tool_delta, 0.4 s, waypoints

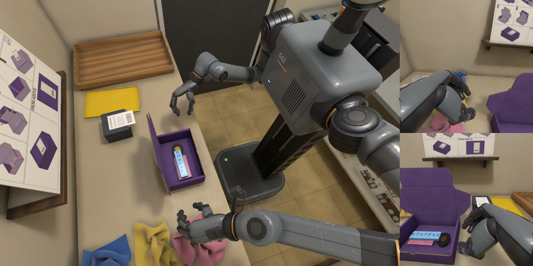R -46 708 497, 4 80 -59, -100 0 -6, 30, tips 17 22 123, 25 68 125, 6 69 125, -15 70 121. L -7 633 88, -38 76 53, 82 0 58, 29, tips 17 -24 124, 26 -69 125, 6 -70 125, -15 -69 121. Base. Camera 857, 3 87 49, 100 -4 0

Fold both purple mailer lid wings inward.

R485531477499520501499t500502500i500501500m500500500r500500500 L506492501501505501501t500500500i500499500m500500500r500500500 B500500500
